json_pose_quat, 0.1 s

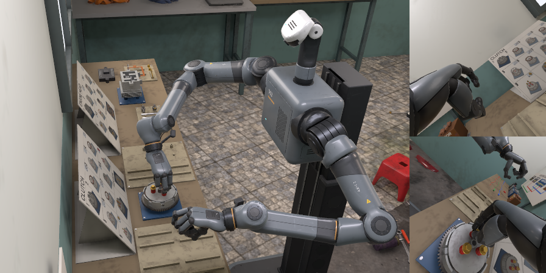R 514 -25 93, -1 5 -100, -15 99 5, 3, tips 17 38 122, 24 55 124, 6 60 125, -13 40 61. L 528 307 198, 64 -12 -75, -74 14 -66, 13, tips 17 -26 108, 26 -67 110, 6 -44 75, -13 -40 67. Base. Camera 731 1221 1154, -23 -80 -55, -97 25 4
{"right": {"position": [0.514, -0.025, 0.093], "rotation": [0.004, 0.074, -0.997, -0.026], "gripper": 0.003, "thumb": [0.017, 0.038, 0.122], "index": [0.024, 0.055, 0.124], "middle": [0.006, 0.060, 0.125], "ring": [-0.013, 0.040, 0.061]}, "left": {"position": [0.528, 0.307, 0.198], "rotation": [0.222, -0.598, 0.721, -0.271], "gripper": 0.013, "thumb": [0.017, -0.026, 0.108], "index": [0.026, -0.067, 0.110], "middle": [0.006, -0.044, 0.075], "ring": [-0.013, -0.040, 0.067]}, "base": [0.000, 0.000, 0.000]}

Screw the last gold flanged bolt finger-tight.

{"right": {"position": [0.513, -0.025, 0.093], "rotation": [0.001, -0.107, -0.994, -0.026], "gripper": 0.000, "thumb": [0.019, 0.054, 0.116], "index": [0.023, 0.045, 0.120], "middle": [0.006, 0.049, 0.120], "ring": [-0.013, 0.040, 0.059]}, "left": {"position": [0.529, 0.306, 0.198], "rotation": [0.223, -0.599, 0.721, -0.270], "index": [0.026, -0.067, 0.109], "ring": [-0.013, -0.040, 0.066]}}
